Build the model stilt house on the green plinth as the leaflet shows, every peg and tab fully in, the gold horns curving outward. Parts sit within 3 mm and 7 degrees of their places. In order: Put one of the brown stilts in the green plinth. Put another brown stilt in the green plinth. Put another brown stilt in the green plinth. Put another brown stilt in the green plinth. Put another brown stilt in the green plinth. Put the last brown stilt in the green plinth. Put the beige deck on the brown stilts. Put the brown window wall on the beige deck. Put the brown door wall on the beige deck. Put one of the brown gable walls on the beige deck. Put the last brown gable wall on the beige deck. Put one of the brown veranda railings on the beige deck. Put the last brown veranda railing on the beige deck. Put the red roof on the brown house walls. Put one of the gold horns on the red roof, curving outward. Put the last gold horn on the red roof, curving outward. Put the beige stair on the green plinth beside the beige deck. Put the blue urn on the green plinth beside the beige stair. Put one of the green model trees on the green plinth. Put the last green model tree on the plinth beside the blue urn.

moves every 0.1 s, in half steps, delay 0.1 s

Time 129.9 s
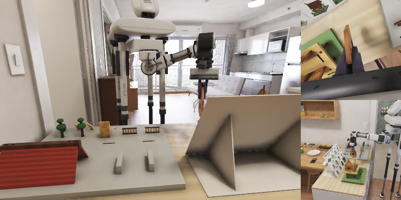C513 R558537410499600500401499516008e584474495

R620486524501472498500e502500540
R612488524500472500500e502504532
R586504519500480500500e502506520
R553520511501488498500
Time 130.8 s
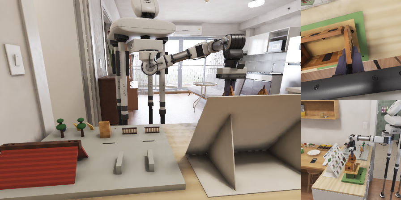C513 R588537416500600501400500491008e585477506

R500500500
R504502501
R510502503
R511504504
R510504503
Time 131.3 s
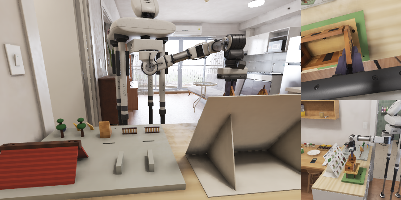C513 R589538416500600501400500491008e585477506

R504506501
R500508500
R500512500
R500512500
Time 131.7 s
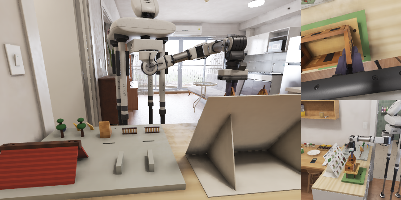C513 R590540416500600501400500491008e585478507

R500512500
R500510500
R500510500
R500510500
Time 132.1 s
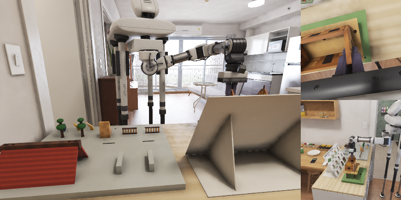C513 R590542416500600501400500491008e585479507

hold
hold
R502502501500502500516
hold
R500502500500500500500
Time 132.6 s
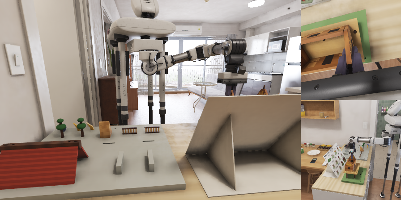C513 R590542416500600501400500492008e586480507

hold
R500502500
hold
hold
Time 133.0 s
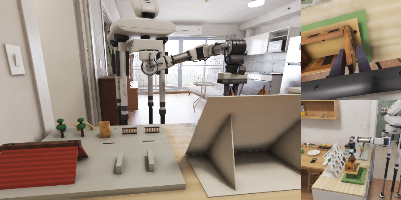C513 R590543417500600501400500492024e586480507

hold
R500482500
R500460500e494476500
R500438500e490466499
R497426501e488464498
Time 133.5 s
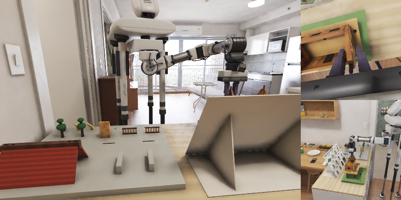C513 R590539416500600501400500492024e585478507

R489414501500506500500e486462498
R474416502500512500500e486462498
R438464503500530500500e493482502
R405520503500546500505e503506499
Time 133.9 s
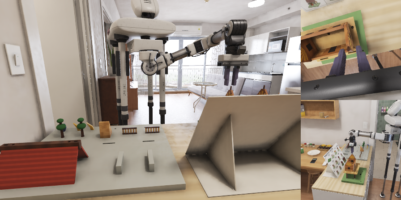C513 R587522417500600500400500496024e582470507

R388554502502552501500e509522492
R388560502500554500500e511526487
R388562502500554500500e510528476
R388562502499554502497e508526469
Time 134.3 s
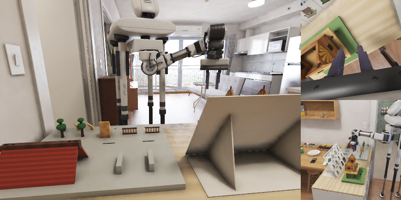C513 R566530417501600501405500532029e583473506

R390562502501552503500
R390560502500552500500
R388560502500554500507e503530438
R388560502500554500500e499528430
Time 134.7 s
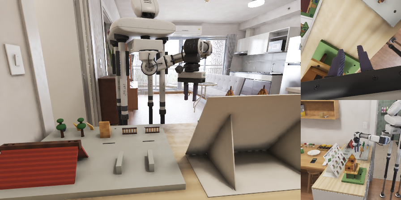C513 R542543418501600501424500565026e585479497

R390562502499552502500e492528422
R390560502499552502500e484526413
R392558503500550500500
R398556503500548500500
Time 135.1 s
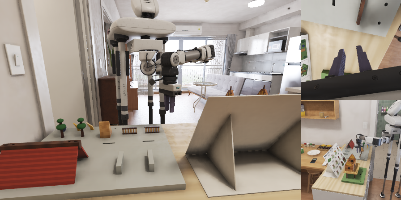C513 R519555419500600500455500590026e583484480

R411548503500542500500
R428542502500536500500
R451540501499524502500e477518453
R473540500499512502500e488516473
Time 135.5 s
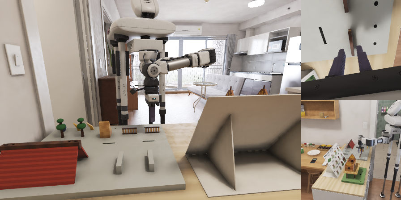C513 R500566419501600501486500599026e577491462

R490524499e494514487
R498508499500502500500
hold
hold
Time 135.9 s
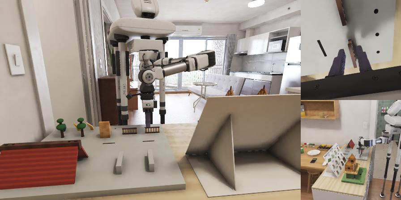C513 R496572420501600500492500600026e575493458

R500518500
R500534500
R500534500
R500524500
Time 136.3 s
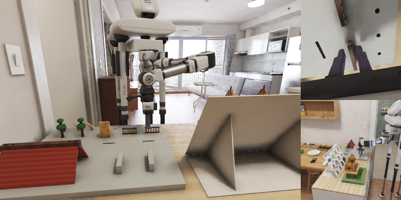C513 R496575420501600501492499600026e575496458

R500512500
hold
hold
R500500500502500501474
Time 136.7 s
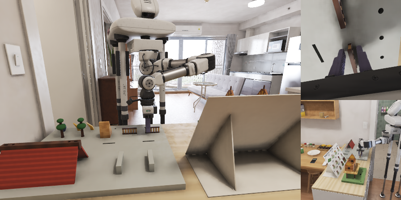C513 R496578419501600500492500600026e575497457

hold
hold
hold
hold
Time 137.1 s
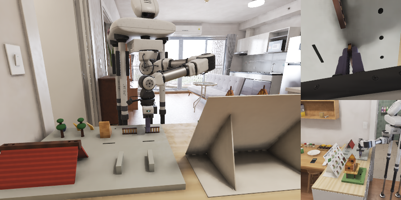C513 R496578419500600501492499600007e575498457

hold
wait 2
R500484500
R500464500
R503444503e503464511
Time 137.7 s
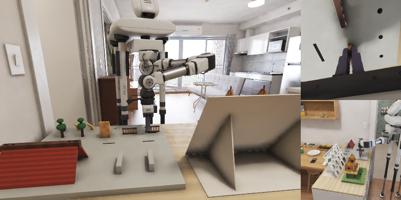C513 R496575419500600501492499600007e575496458

R509430505e508456521
R530414510e517452545
R554410515e530454575
R581426524e537466600
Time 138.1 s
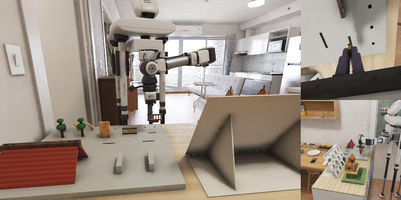C513 R502558421500600501492499600007e579486467

R600450528500500500500e538484617
R612474530e535498627
R615490533e527508626
R617496534e516510621
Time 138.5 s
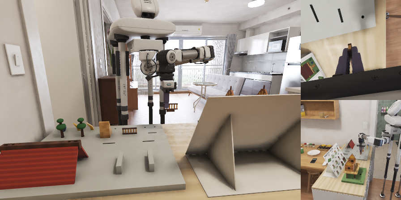C513 R522551427500600501492499600007e585484487

R620498530e507510614
R619498528e500512603
R619498528e495512593
R620496524e492512577
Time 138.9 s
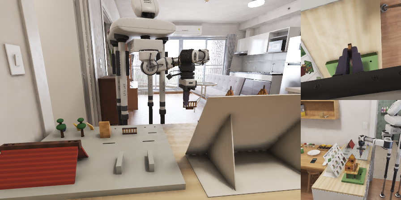C513 R547550433500600501492499600007e587487511

R619496522e491508562
R620496518e491506548
R621496516e492506537
R622496514e495506523
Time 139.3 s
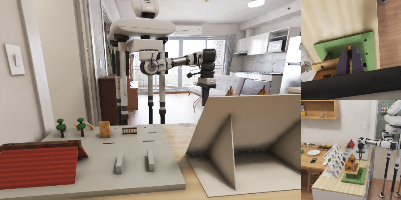C513 R572549437500600501492499600007e585489525

R620496511e498508514
R621496510e501508504
R620496507499498497500e502504492
R616496506e504506489
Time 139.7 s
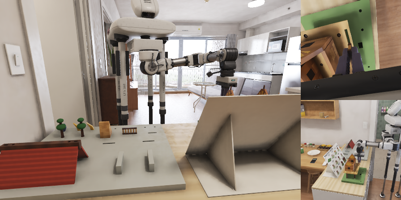C513 R598549440499600501492499600007e585491529

R607500507e506508481
R580512505e506510481
R550524501e504510489
R521520499
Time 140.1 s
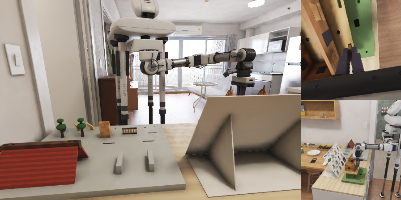C513 R618550441500600500491500600007e586493526

R507508498
R501500498500500500500
hold
hold
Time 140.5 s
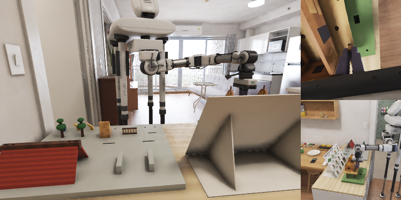C513 R620552441500600500491500600007e586494525

R499504497
R499508496
R501510496
R501510498
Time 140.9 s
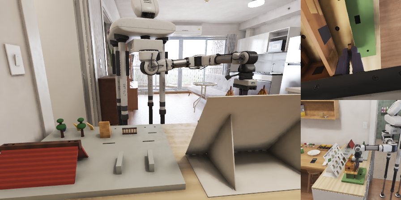C513 R620553440500600500491500600007e586494524

R500510500
R499510502
R499512502
R500512500
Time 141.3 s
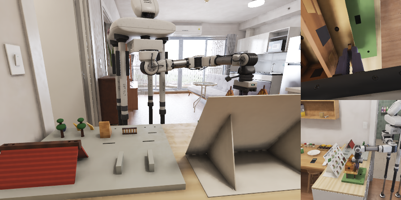C513 R620555440500600500491500600007e586495524

R502512501
R502510501
R500506500
hold
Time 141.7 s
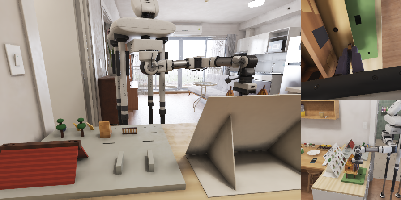C513 R620557440500600500491500600007e586497524

R500502500
hold
R500502500502502501517
hold
R500502500500500500500
hold
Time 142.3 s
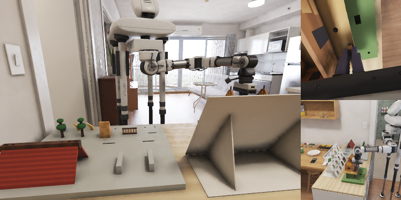C513 R620557440500600501492499600007e586497524

hold
hold
hold
hold
R500476500
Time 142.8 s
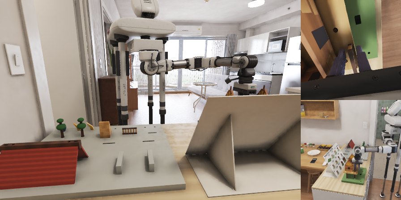C513 R620557440500600501492499600024e586497524

R494456500
R460456502e494470513
R422474500e491478527
R395494500e491486527
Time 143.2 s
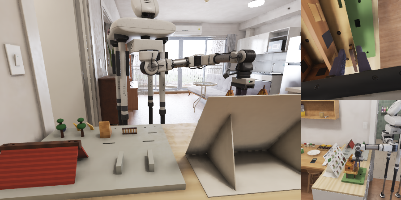C513 R614550441500600501491499600024e586493525

R383508498e493494521
R377518496e496500513
R377518492500500500505e500504500
R378518486e504504487
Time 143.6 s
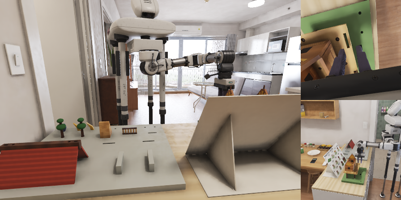C513 R590552440501600501491499600024e584491530

R378518482e508504475
R377518477e511502459
R378518475501500503505e513502445
R380518474501500503497e513502433
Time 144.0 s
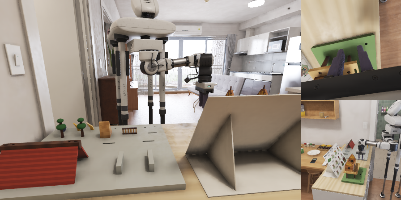C513 R564555436501600501491499600029e586492525

R380518474e511506420
R381516472e509506408
R381516472499500502507e503502400
R381518472e494504387
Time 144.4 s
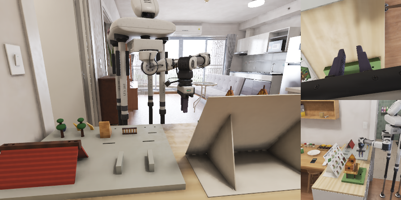C513 R535559430501600501491499600026e588492503

R381518472e488504381
R381516472
R380516474
R380516474
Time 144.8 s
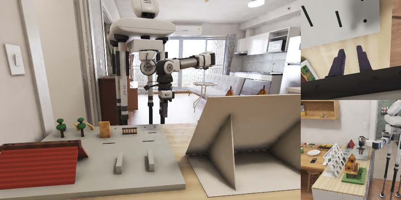C513 R513563425500600501491499600026e585493483

R381516472e443512370
R385516473e432510377
R392516476e433514394
R421526483e446518426
